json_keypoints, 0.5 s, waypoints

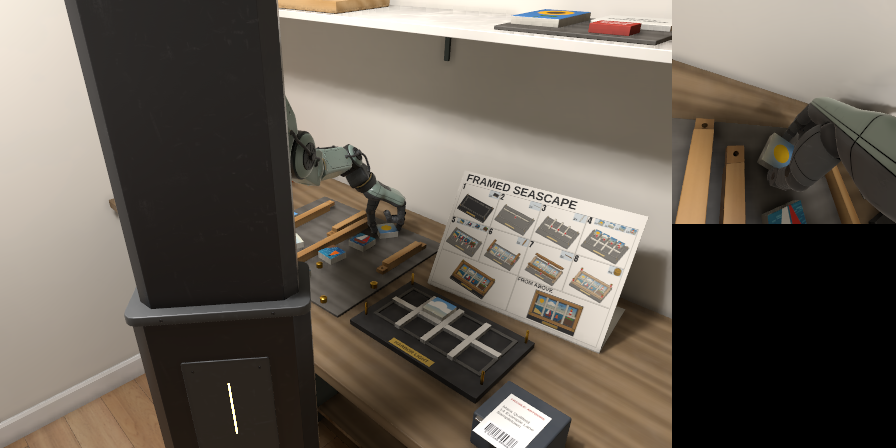R 588 -362 32, 0 0 -100, 12 -99 0, 34, tips 19 20 149, 19 92 150, 8 53 89, -13 48 80. Base. Camera -776 -137 782, 88 -5 -47, -7 -100 -3
{"arm": {"points": [587.3, -362.7, 152.4, 584.3, -335.8, 32.4, 590.9, -388.9, 32.3], "thumb": [19.0, 19.6, 148.8], "index": [19.3, 91.9, 150.4], "middle": [8.0, 52.7, 89.3], "ring": [-13.3, 48.2, 79.7]}, "base": [0.0, 0.0, 0.000]}

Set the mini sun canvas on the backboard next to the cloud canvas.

{"arm": {"points": [587.0, -362.7, 157.3, 585.1, -343.9, 37.3, 589.7, -380.8, 37.2], "thumb": [20.1, 30.2, 146.8], "index": [20.7, 80.7, 148.8], "middle": [8.0, 52.7, 84.1], "ring": [-13.3, 48.5, 75.0]}, "base": [-0.1, 0.0, 0.000]}
